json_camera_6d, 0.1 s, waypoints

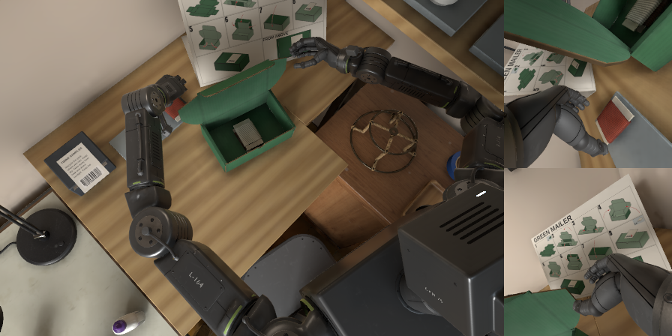R 116 -294 931, -93 28 23, -17 -90 40, 40, tips 12 13 105, 17 66 105, 3 66 105, -11 66 102, -23 68 92. L -225 -192 968, -33 3 94, -68 68 -26, 68, tips 13 1 104, 17 -79 105, 3 -80 105, -10 -80 102, -23 -81 89. Base. Camera 943, 6 -30 -95
{"right": {"position": [0.116, -0.294, 0.931], "rotation": [-0.314, -0.338, -0.887, -0.169, -0.900, 0.402], "gripper": 0.040, "thumb": [0.012, 0.013, 0.105], "index": [0.017, 0.066, 0.105], "middle": [0.003, 0.066, 0.105], "ring": [-0.011, 0.066, 0.102], "little": [-0.023, 0.068, 0.092]}, "left": {"position": [-0.225, -0.192, 0.968], "rotation": [0.652, 0.730, 0.203, -0.682, 0.682, -0.262], "gripper": 0.068, "thumb": [0.013, 0.001, 0.104], "index": [0.017, -0.079, 0.105], "middle": [0.003, -0.080, 0.105], "ring": [-0.010, -0.080, 0.102], "little": [-0.023, -0.081, 0.089]}, "base": [0.000, 0.000, 0.000]}

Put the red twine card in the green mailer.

{"right": {"position": [0.116, -0.295, 0.931], "rotation": [-0.320, -0.324, -0.891, -0.173, -0.904, 0.391], "gripper": 0.040, "thumb": [0.013, 0.013, 0.104], "index": [0.017, 0.066, 0.105], "middle": [0.003, 0.066, 0.105], "ring": [-0.010, 0.066, 0.102], "little": [-0.023, 0.068, 0.092]}, "left": {"position": [-0.227, -0.184, 0.989], "rotation": [0.651, 0.731, 0.205, -0.684, 0.682, -0.260], "gripper": 0.069, "thumb": [0.013, 0.002, 0.104], "index": [0.017, -0.079, 0.105], "middle": [0.003, -0.080, 0.105], "ring": [-0.010, -0.080, 0.102], "little": [-0.023, -0.081, 0.090]}, "base": [0.000, 0.000, 0.000]}
